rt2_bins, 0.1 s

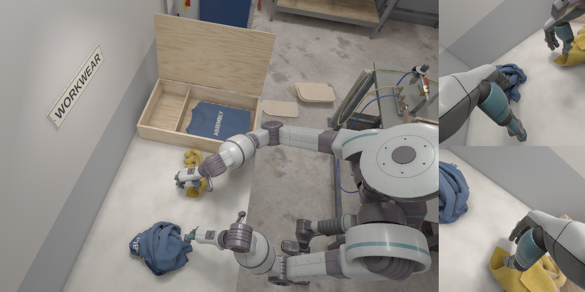R 801 -37 916, 0 0 -100, 100 0 0, 42, tips 22 26 153, 29 89 155, 6 90 154. L 659 215 981, 0 0 -100, -100 0 0, 119, tips 21 13 152, 30 -130 154, 6 -130 154. Base. Camera 626 497 2146, 5 -54 -84, -98 -19 6

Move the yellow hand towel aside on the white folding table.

0 128 128 128 128 128 128 157 128 128 128 128 128 128 128 128 128 128 128 128 128 128 128 0 128 128 128 128 128 128 128 128 128 128 128 128
